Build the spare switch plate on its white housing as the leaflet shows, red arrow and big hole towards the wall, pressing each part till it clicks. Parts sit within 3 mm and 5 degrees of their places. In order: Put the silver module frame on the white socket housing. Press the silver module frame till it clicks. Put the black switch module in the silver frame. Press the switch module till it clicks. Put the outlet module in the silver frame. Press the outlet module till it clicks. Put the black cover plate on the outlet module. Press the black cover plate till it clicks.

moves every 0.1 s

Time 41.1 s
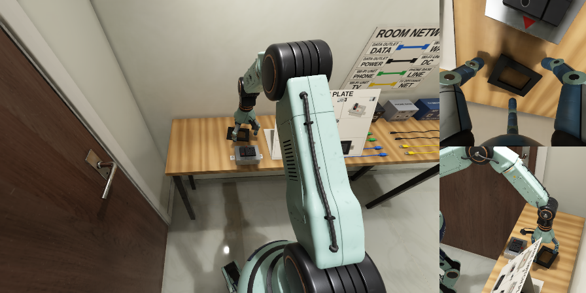C552 R530663401500600500401500515108t500438647i553531647m446530647e538546333

hold
hold
R499502503
R498505507
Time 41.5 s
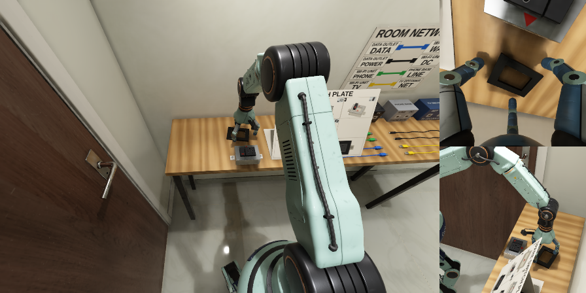C552 R530664402500600500401500515108t500438647i553531647m446530647e538547334

R497509510
R497511512
R497511510
R498511506500499500500
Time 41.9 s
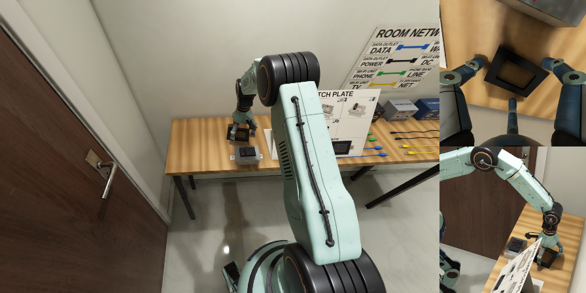C552 R529668406500600500401500515108t500438647i553531647m446530647e537553337

R499509503
R500507501
R500505500
R500505500
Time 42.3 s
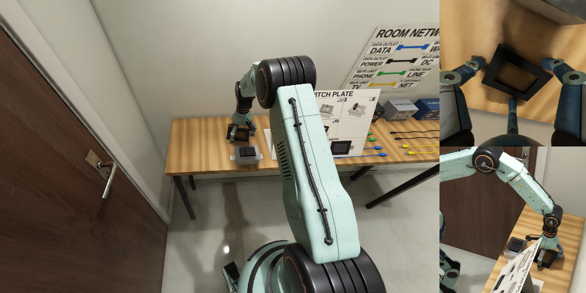C552 R529671407500600500401500514108t500438647i553531647m446530647e537556338

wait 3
R500501500
R500502500
Rm500501500
hold
hold
Rt500505500i496498500m504498500
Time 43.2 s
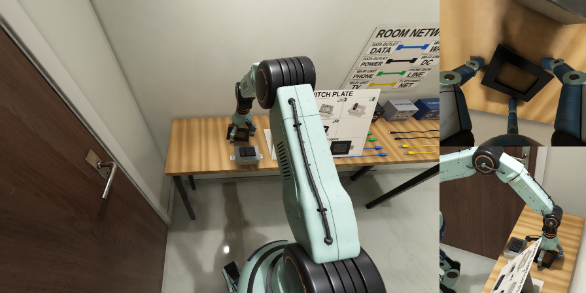C552 R529672407499600500401499514108t500438647i554531647m446531647e537556339

hold
hold
R500502499i495497500m504498500
Rt500502500m505498500
Rt500497500i495497500m505498500
